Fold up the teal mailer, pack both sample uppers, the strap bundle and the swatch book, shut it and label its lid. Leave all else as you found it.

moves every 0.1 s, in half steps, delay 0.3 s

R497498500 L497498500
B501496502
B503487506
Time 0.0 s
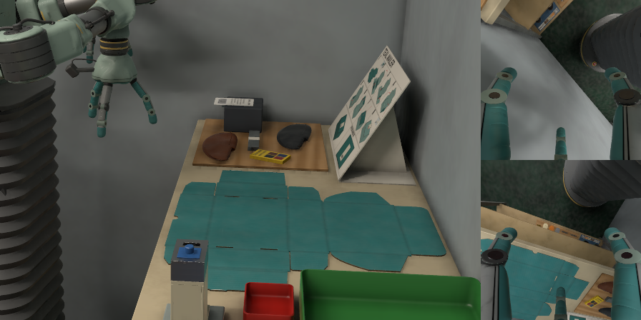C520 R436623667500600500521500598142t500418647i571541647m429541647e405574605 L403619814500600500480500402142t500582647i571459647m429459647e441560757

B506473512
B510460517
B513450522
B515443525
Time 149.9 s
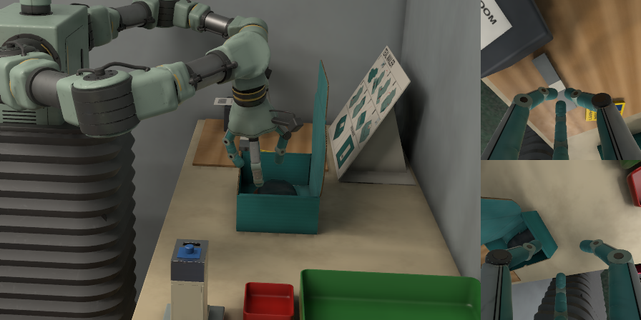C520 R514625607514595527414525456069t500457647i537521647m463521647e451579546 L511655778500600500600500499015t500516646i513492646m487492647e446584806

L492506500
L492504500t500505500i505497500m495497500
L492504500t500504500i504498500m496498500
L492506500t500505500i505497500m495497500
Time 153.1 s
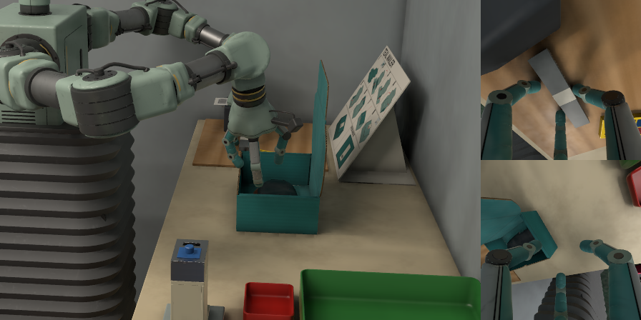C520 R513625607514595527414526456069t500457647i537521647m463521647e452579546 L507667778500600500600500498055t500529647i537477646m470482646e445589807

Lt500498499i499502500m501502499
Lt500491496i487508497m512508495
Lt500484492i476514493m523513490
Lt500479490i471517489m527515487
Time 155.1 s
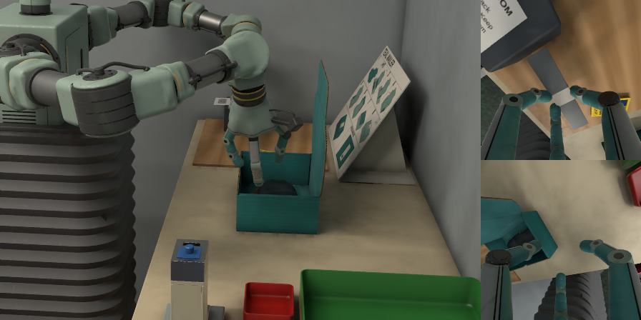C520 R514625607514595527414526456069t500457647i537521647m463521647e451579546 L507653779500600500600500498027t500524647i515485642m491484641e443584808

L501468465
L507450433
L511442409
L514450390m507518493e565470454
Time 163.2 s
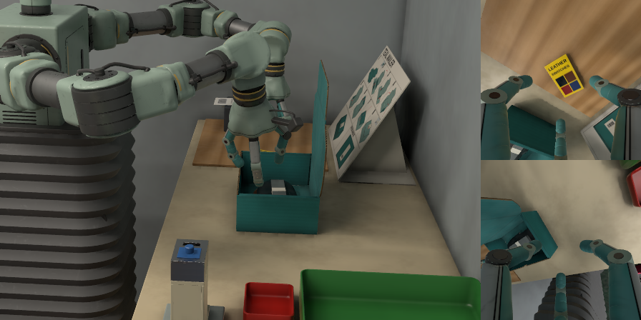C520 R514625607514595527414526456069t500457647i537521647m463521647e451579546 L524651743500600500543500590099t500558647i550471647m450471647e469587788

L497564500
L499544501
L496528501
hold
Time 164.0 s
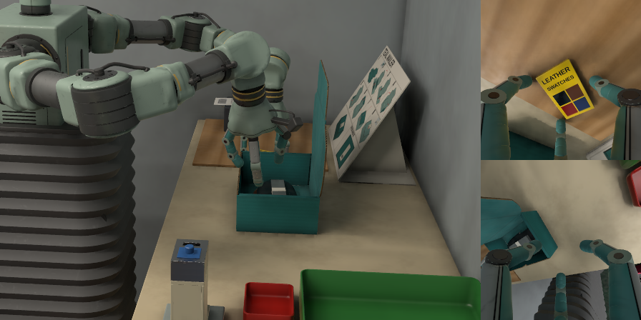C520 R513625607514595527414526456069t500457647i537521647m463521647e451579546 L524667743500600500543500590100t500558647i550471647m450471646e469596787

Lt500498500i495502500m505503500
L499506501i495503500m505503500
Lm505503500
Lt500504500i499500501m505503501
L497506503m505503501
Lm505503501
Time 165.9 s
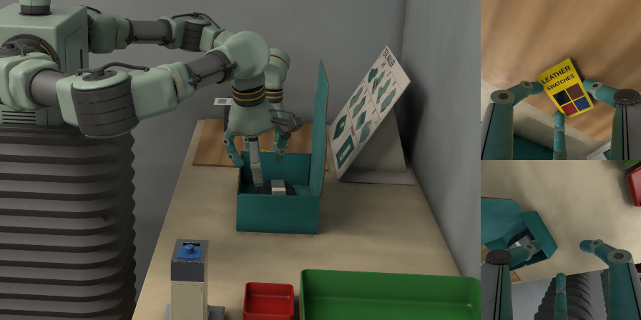C520 R513625607514595527414526456069t500457647i537521647m463521647e451579546 L524667744500600500543500591061t500547646i530481645m472480644e469596787

L497490500i500512499m502517497
L497474500
L499454501i500512498m502518496
L497434500
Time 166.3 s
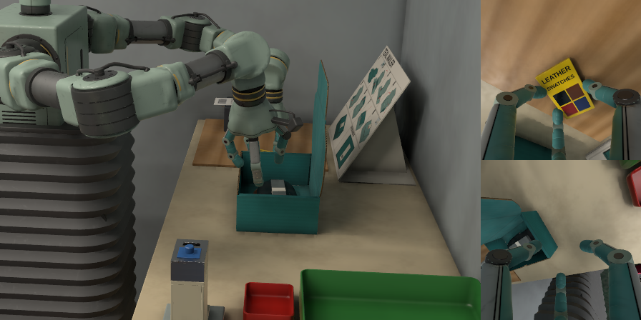C520 R513625607514595527414526456069t500457647i537521647m463521647e451579546 L524668744501600501542499591054t500546646i525481644m478481644e469596787

L497426500i501512498m501518496
L496432501i502512499m500518497
L499448501
L499468501i504513499
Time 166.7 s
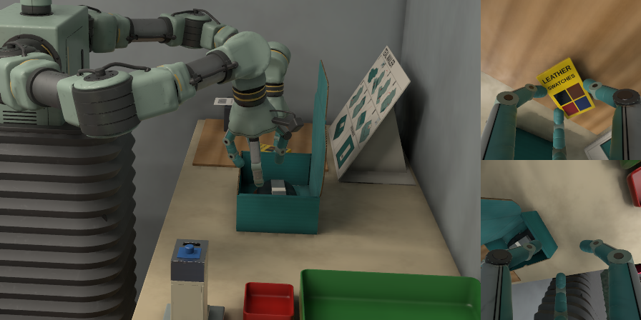C520 R514625607514595527414525456069t500457647i537521647m463521647e451579546 L524662744500600500543500590055t500547646i525482644m477483644e469593787

hold
L497492500
hold
hold
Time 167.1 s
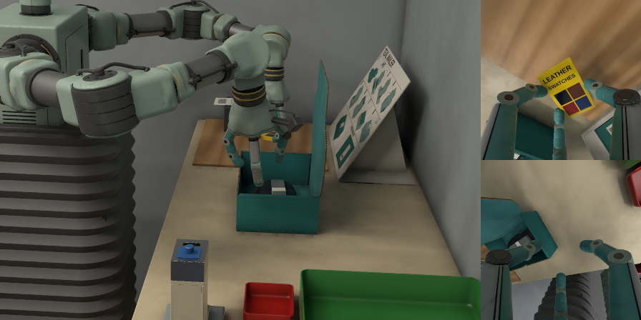C520 R514625607514595527414526456069t500457647i537521647m463521647e451579546 L524653744500600500543500590055t500548647i525483645m477483644e469588788

hold
L496484484500506500500
L491468466500512500500
L487450445500522500500
L483442432500530500500
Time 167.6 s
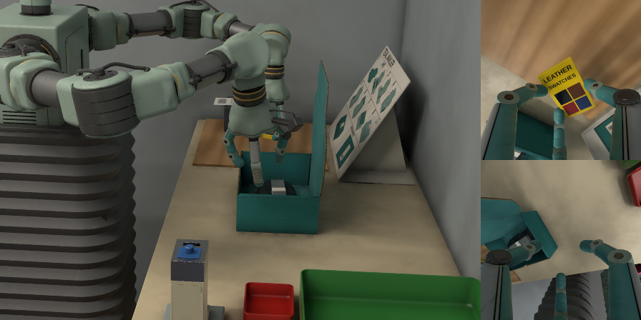C520 R514625607514595527414525456069t500457647i537521647m463521647e451579546 L524652744500600500543500590055t500548647i526483645m477483644e468588788

L481450436500538500500
L480466452500542500500
L480482466500544500500
L481488473500546500500
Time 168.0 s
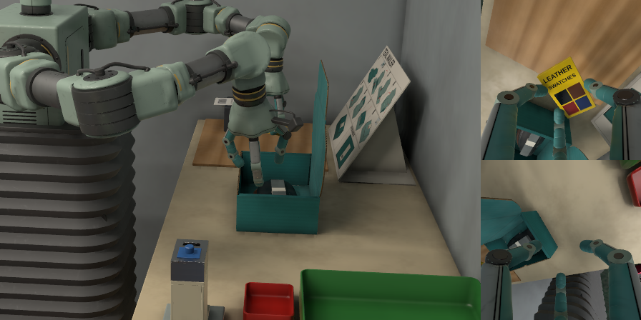C520 R514625607514595527414525456069t500457647i537521647m463521647e451579546 L522645735500600500554500584055t500548647i526483645m477483644e471584785

L483490475500546500500
L483492475500546500500
L483492472500546500500
L484494465500544500500
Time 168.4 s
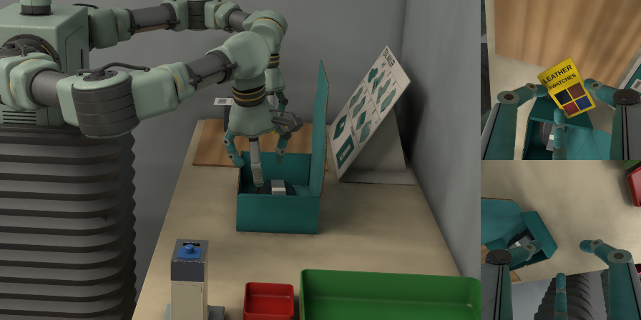C520 R514625607514595527414525456069t500457647i537521647m463521647e451579546 L519642729500600500574500568055t500548647i526483645m477483644e473581782

L491494443500542500500i504512499m501516497
L497498418500538500500
L505500392500532500500
L507502377500530500500
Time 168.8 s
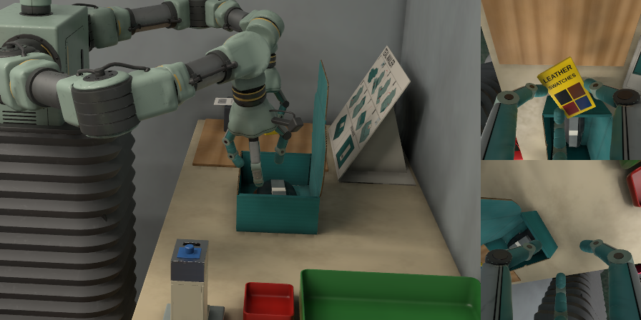C520 R514625607514595527414525456069t500457647i537521647m463521647e451579546 L517641723500600500589500546055t500548647i526483645m477483644e474579780

L509502368499528499500
L509502366499528499500
L511502367499528499500
L511504370500528500500
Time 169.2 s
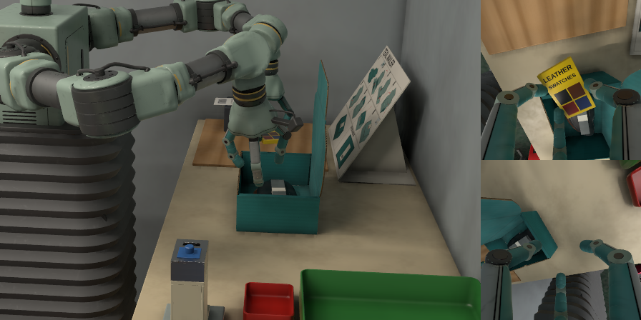C520 R514625607514595527414525456069t500457647i537521647m463521647e451579546 L518641706500600501596500528055t500548647i526483645m477483645e481578768

L511512378500526500500
L509524394499522499500
L508548426499516499500
L507568459
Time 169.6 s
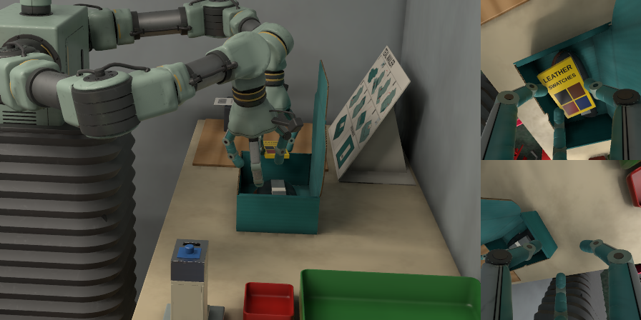C520 R514625607514595527414525456069t500457647i537521647m463521647e451579546 L521642683500600501599500512055t500548647i526483645m477483645e489579749

L504574484
L503566497
L499546501
L499530501t499482497i500504500m503509498
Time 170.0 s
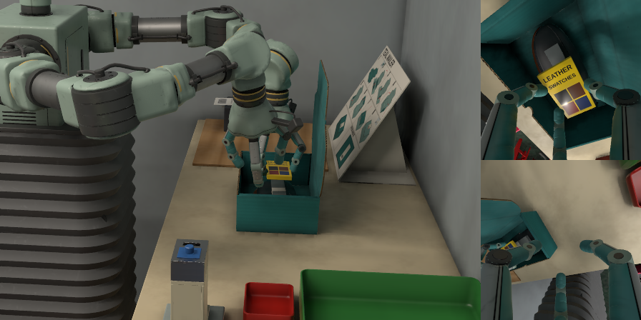C520 R514625607514595527414526456069t500457647i537521647m463521647e451579546 L523651671500600501600500503055t500548647i526483645m477483645e491583734

Lt500494500i501503500m500504500
Lt500501500i501500500m499500500
L497500503t500503500i502500500m497500500
Lt500503500i504499500m496499500
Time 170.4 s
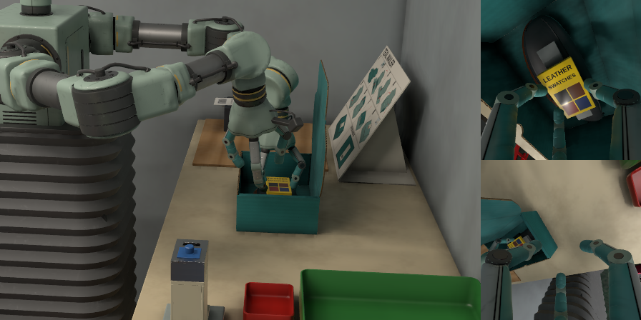C520 R514625607514595527414526456069t500457647i537521647m463521647e451579546 L523659670500600500600500503055t500548647i526483645m478482645e491589733

Lt500503500i505498500m495499500
Lt500506500i513494501m482493501
Lt500504500i512494501m484494502
Lt500500499i510496501
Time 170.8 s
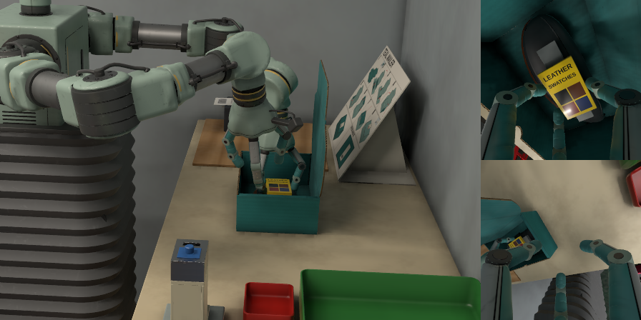C520 R514625607514595527414526456069t500457647i537521647m463521647e451579546 L523660670500600500600500503061t500552647i528482645m475481645e491590733

Lt500496500m494498501
Lt500494500
Lt500495500i501499500
Lm499500500
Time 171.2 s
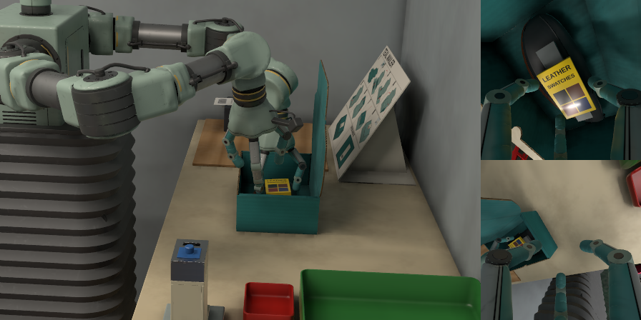C520 R514625607514595527414526456069t500457647i537521647m463521647e451579546 L523660670500600500600500503083t500555646i541476646m460475647e491590733

hold
hold
hold
hold
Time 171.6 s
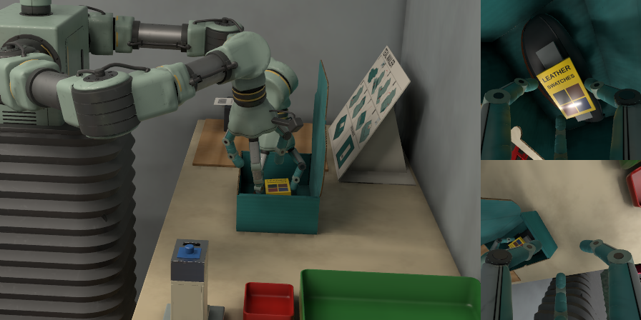C520 R514625607514595527414526456069t500457647i537521647m463521647e451579546 L523660670500600500600500503082t500550646i542476646m458475647e491590733

L499498504
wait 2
R500492506500492497500 L497478503
R503488511499484496500t500499500i501501500 L497454503t500502500i502499500m498499500
R506480520497472492500 L497422506500504500500
R509474525497462489500t500499500m499501500 L496406510500508500500i502499500
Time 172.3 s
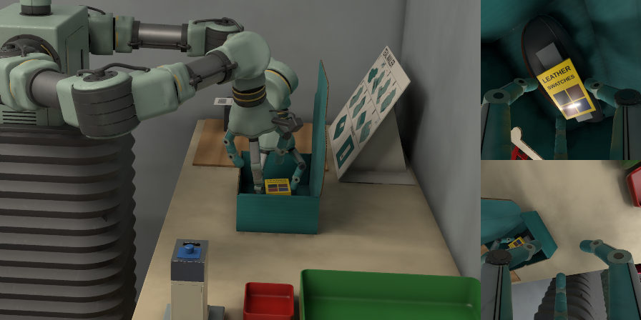C520 R514625607514595527414526456069t500457647i537521647m463521647e451579546 L523660671500600500600500503082t500550646i542475646m458475647e491590733

R511470528496456487500 L497410523496518499500
R513470530496454487500t500499500i501501500 L496428535494528497500
R513470530496454487500m499501500 L496448550494538497500
R513470530497454486500t500499500i502501500m499501500 L497458557494544497500
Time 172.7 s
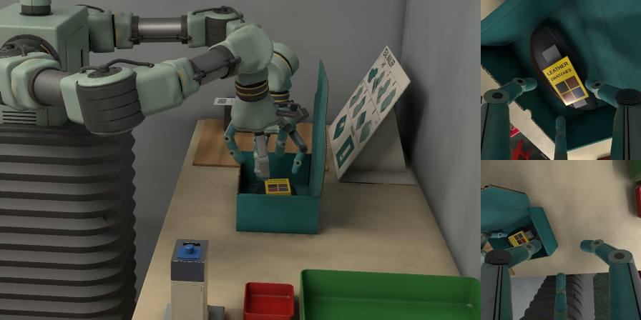C520 R515622610514595528424529442070t500457647i537522647m463521647e453578548 L523648671500600500600500500085t500551646i544474646m456474647e491583734

R513468530497454486500t500499500 L497462559493548496500
R513470527497454486500t500498500m498501500 L497464559493548496500
R519472527497454486500 L496464558493548496500
R526476523497454486500i501500500 L497464559493548496500
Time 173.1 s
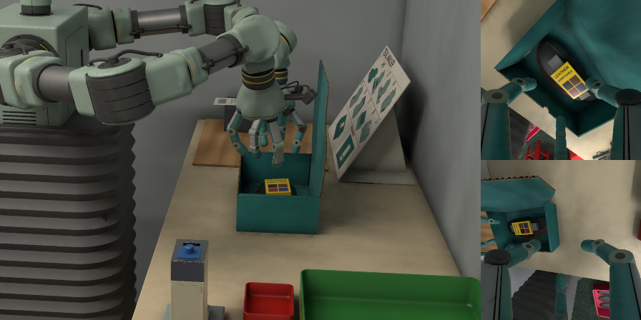C520 R517618614513594530445532423072t500456647i538523647m462522647e456575551 L523639679502600496598497479086t500551646i544474646m456474647e490576742

R534480520497454486500 L497466559493548496500
R540482517497454486500t500499500i501501500m499500500 L499466558493548496500
R541482515497454486500 L499466558493546496500
R541484515497454483500t500499500i501501500 L499466558491546494500
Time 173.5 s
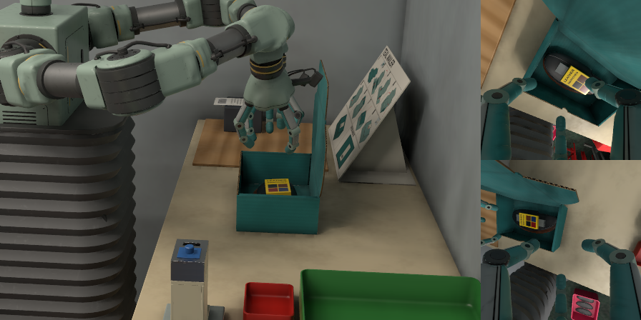C520 R521614618513594532470535411075t500454647i539523647m461523647e460572554 L523633688503600492588494452086t500551646i544474646m456474647e486573753

R542484514497454483500t500499500m499501500 L497464559493546493500
R542484514497454483500t500499500i502501500 L496464558494548492500t500499500
R542484514497454483500t500499500m499501500 L496464558494548489500
R544484515499454482500t500499500m498501500 L497464557494548489500
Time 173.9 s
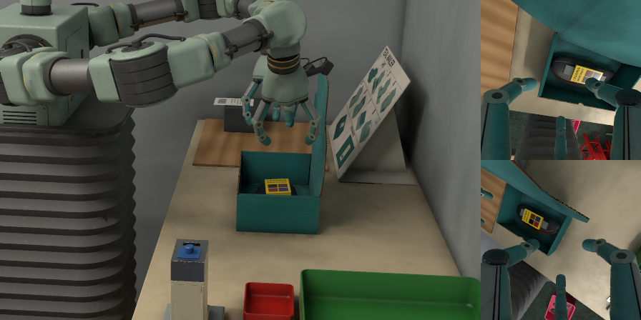C520 R528611621512593534497535406077t500453647i540523647m460523647e464570560 L523628698503599486571489431086t500551646i544474646m456474647e482570763

R544484515499454482500t500499500 L496466558493546490500
R542484514499454482500t500499500i501500500 L497466557493546490500
R542484514497454483500t500499500 L496466558493546490500
R542484514497456483500t500498500i501501500 L499466555494548489500
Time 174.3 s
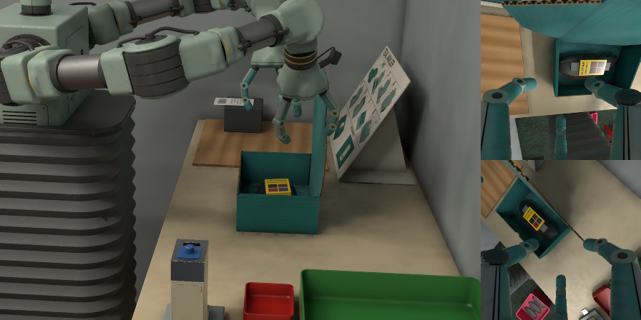C520 R536609623511593536526532409079t500452647i541524647m459524646e469569566 L523622707504598482549482415085t500551646i544474646m456474647e477567773

R542484514497456483500t500499500 L503466548494548489500
R541484513497456483500t500499500i501501500m499501500 L513468535494548489500
R537486511499460484500 L526474517494546489500
R531488508499466487500i501500500 L540478500494546486500
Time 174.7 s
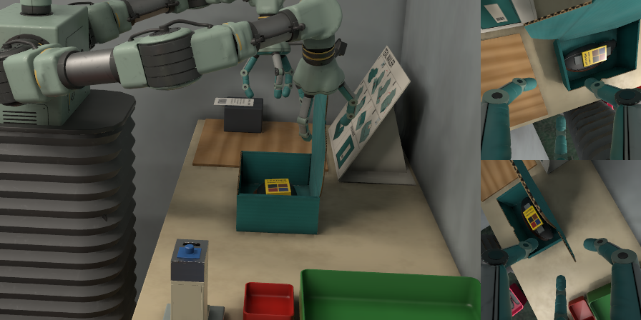C520 R544607626510592538552528419081t500451647i542524647m458524646e474567574 L522617717505597477523477406085t500551646i544474646m456474647e471566780

R518492504500478492500m499500500 L548480486496546484500
R508494503 L551480480496546482500
L549482479496544482500
L549482479496544482500
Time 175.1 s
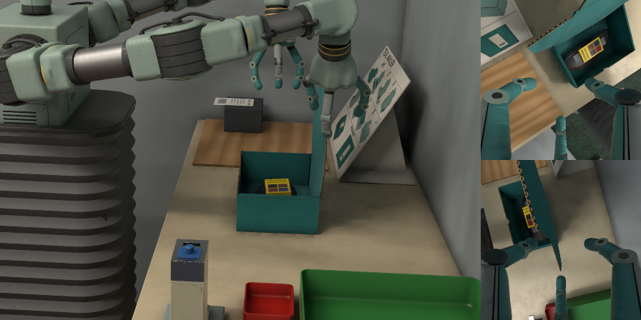C520 R550605628509592539571522433083t500451647i543525647m457525646e478565583 L527613719505596472495473404085t500551646i544474646m456474647e470565782

L549482479496544482500
L551480480496544482500m500501500
R496498499 L551482480496546482500
L552482479494546483500
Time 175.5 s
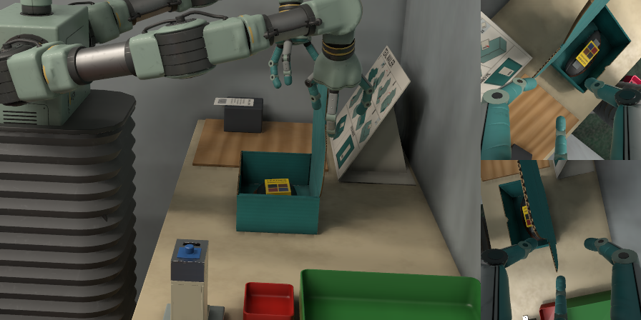C520 R551605628509591540573521435083t500451647i543525647m457525646e479565586 L536610716506595469468472410085t500551646i544474646m456474647e474564776

L552482479494546480500
L551482480494544480500m501500500
L541482484496536484500
L531486489497528489500
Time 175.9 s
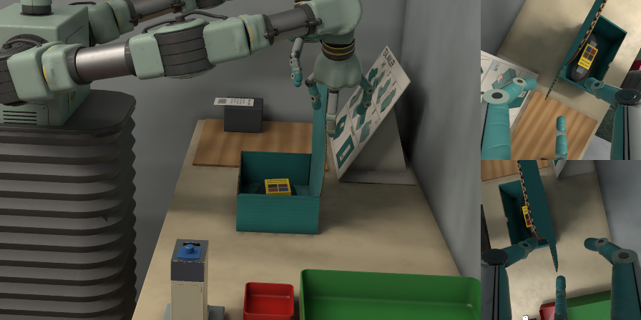C520 R551605628509591540573521435083t500451647i543525647m457525646e479565586 L546607713507593464443474422085t500551646i544474646m456475647e479564768

L518490493499518493500
hold
hold
hold
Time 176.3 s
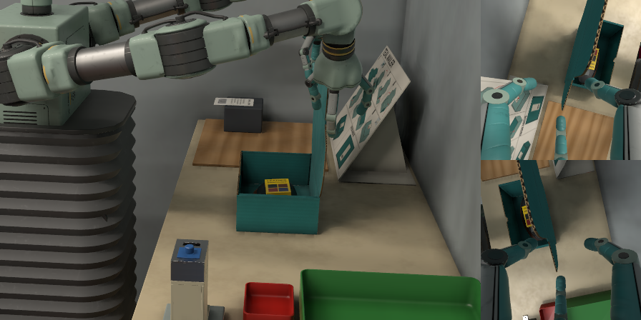C520 R551605628509591540573521435083t500451647i543525647m457525646e479565586 L553605710506592460426478437085t500551646i544474646m456475647e483563758

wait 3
L494498500
R493498501 L493498499
hold
hold
L496498499
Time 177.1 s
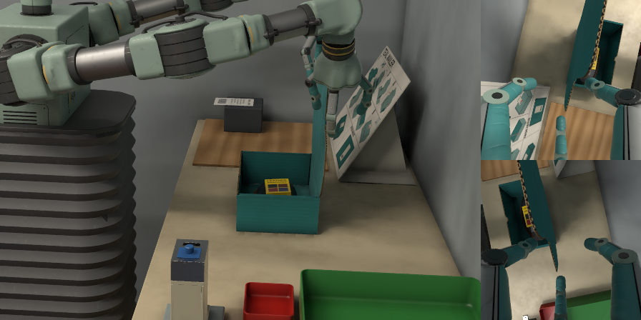C520 R551605628509591540573521435083t500451647i543525647m457525646e479565586 L554605710506591460424478439085t500551646i544474646m456475647e484563756

hold
hold
R496508504500492500500 L496508496499506499500
R497518508500486500500 L496518490500514497500
R500536517500482500500 L496536482500518497500
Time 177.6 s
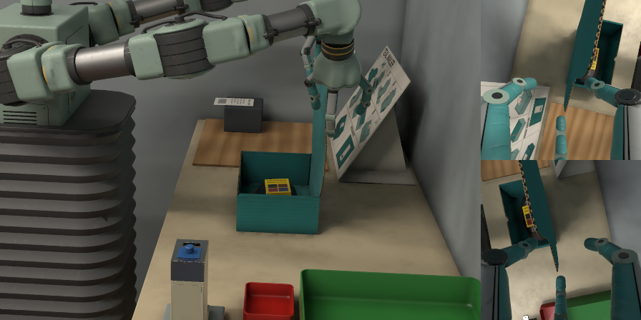C520 R551605628509591540573521435083t500451647i543525647m457525646e479565585 L554605709506591460424479439085t500551646i544474646m456475647e483563756

R500548523500484500500 L497548477499518499500
R500556525 L496554476500510500500
R497552523499500501500 L496552479501500501500t500499500i499501500m501501500
R494538514497512506500 L493538484504486507500m501500500
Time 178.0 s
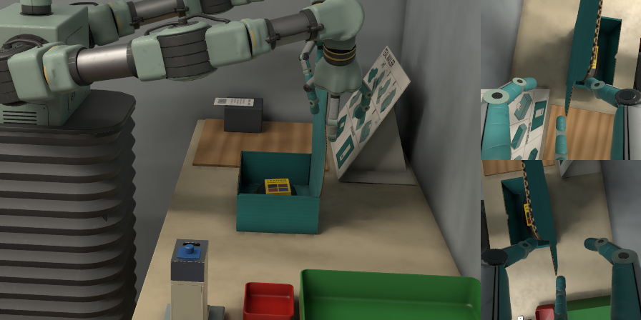C520 R551608630506591540577522440083t500451647i543525647m457525646e480566587 L554609708505591460420479444085t500551646i544474646m456475647e484565755

R492524506494524511500i499500500m501500500 L491524494506474511500t500497500i498502500m502501500
R490512499494532514500t500505500i494497500m506497500 L490512501507466516500t500495500i494503500m505503499
R487506496494538517500t500509499i489493499m511493499 L486506506507460518500t500497500i497502500m503502500
R484504493497540520500t500515498i483490497m518489497 L484504507504458521500t500495500i494503500m506504500
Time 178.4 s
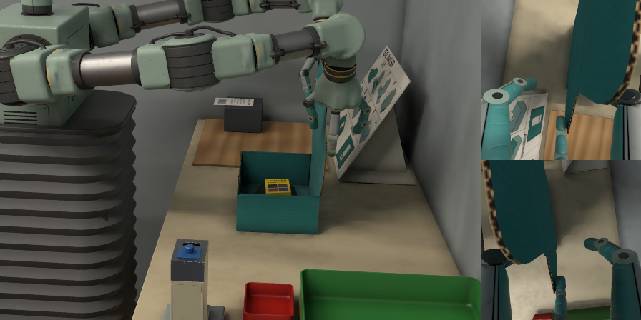C520 R551617633504592539576523439083t500451647i543525647m457525646e481571588 L554617704503592461421478443083t500550646i543475646m457475647e486570754

R482502493500542523500t500500501i501500500m499500500 L482502507503458523500t500492499i490506499m510506499
R482502493502542521500t500496501i506504501m493503501 L482502507499458521500t500490499i488507498m512508498
R479502493504544518500t500496501i508505502m489504502 L477500506497456520500t500494499i494504498m506505498
R476500496507544516500t500498500m491502501 L477500506493454516500t500491499i495503499m504505499
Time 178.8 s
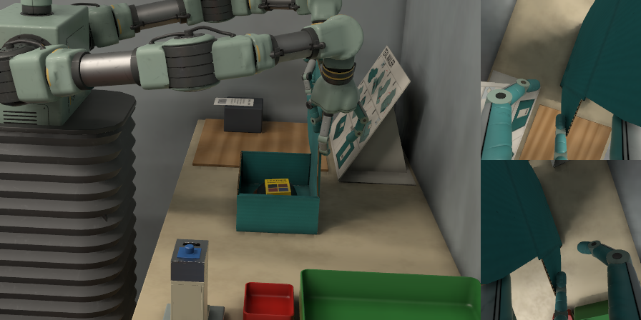C520 R550618632503593536559528424058t500460646i530517645m470519645e481571588 L552619705501593464438472426073t500545646i538478646m462477647e486570754

R475500497510546510500t500501500i499499500m498499501 L477498506490454510500t500497500i501499501m498502501
R476498499511546506500t500505499i493496499m506495499 L477498506489454506500t500499500i503498501m496501501
R476496499510548501500t500511498i487492497m513490497 L476496504489452503500t500501500i505497501m494499501
R477496500510548499500t500517496i481489494m519487494 L476496502490452499500t500501500i505497501m493499501
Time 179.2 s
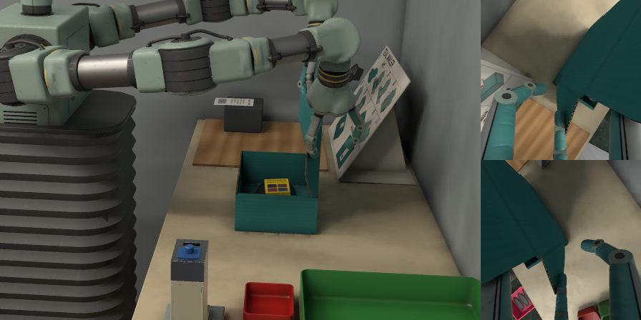C520 R547619631502593538535535413072t500455647i538522647m463523647e480572585 L549619706500593462462465414054t500539646i529484645m472481645e485570758

R479496502507548496500t500517496i482490494m517487494 L477496500492452497500t500500501i502499501m495499501
R479496504507548496500t500508498i493496498m506494498 L479498499493452496500m495500502
R479496504508548494500t500501500i501501501m498499501 L480498497492452497500m497501501
R482498504513548496500t500498501i507504503m493502503 L482498496487452499500t500494499i492505499m505506499
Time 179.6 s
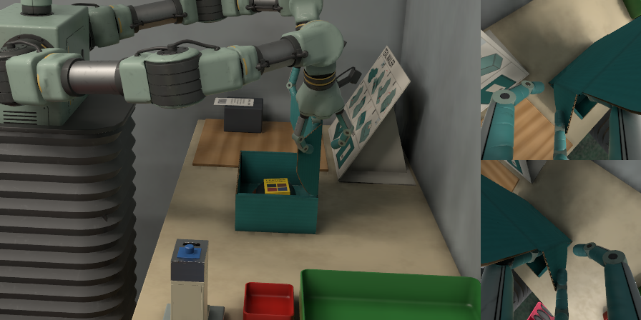C520 R544619631512590541511540409041t500468644i523513643m478515643e476575575 L546619707510590459486460409059t500539646i534481646m470480646e481573768

R482500504517546500500t500495502i509505504m489504504 L482498496483454500500t500488497i485509496m513510496
R483502506520546500500t500493503i510506504m487505504 L483500494480454500500t500483495i481511493m517513493
R484502507521544501500t500495502i507504503m490503503 L483500492479456502500t500488497i487507496m511509496
R484500510523544503500t500496502m492502502 L484502490479456504500t500507503i509495504m488496504
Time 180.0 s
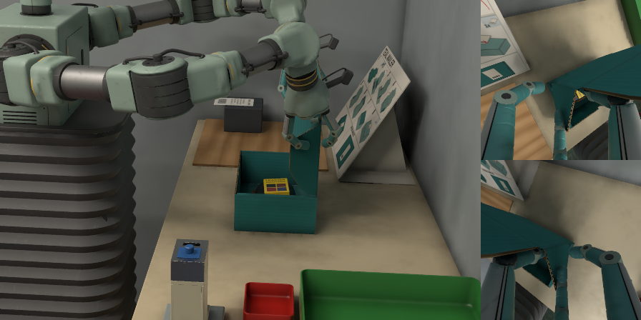C520 R542619631525588540487544411036t500470644i522513643m481514643e471577566 L544619706523588459509456411053t500537647i530483646m473481646e476574776

R486500511524542504500t500499501i499500500m496499501 L486500489477458506500i512493505m482494506
R487500513521540504500t500500501i499499500m496499501 L486500489477460506500m480493506
R489500514520536503500m498498501 L486500489480464506500t500501501i503498501
R489498514510520501500t500507498i492495498m505494498 L487498487490478501500t500499500m490500502
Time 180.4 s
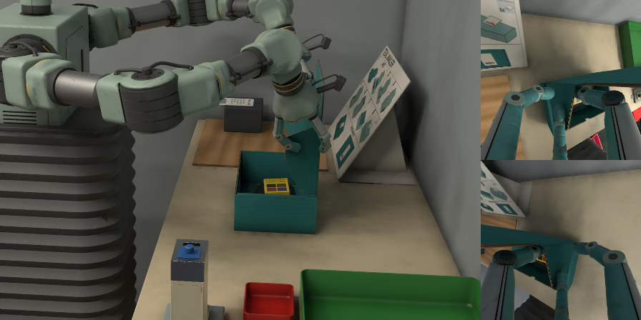C520 R540619632535583543466554423051t500466647i530517647m473518646e467581561 L542619705534583456531446422035t500529646i521488645m481486644e473578781

R490496513497504497500t500512496i485492495m513490495 L490498487503496497500t500497499i498501500m499503500
R493494513484486493500t500517494i480489492m518487492 L491496486516516493500t500493498i493504498m509507497
R493492513477474492500 L491494486523528491500t500490497i488507496m516510495
R492494514473466490500t500509497i492495497m507492497 L493492487525534489500t500487496i484510493m520512492
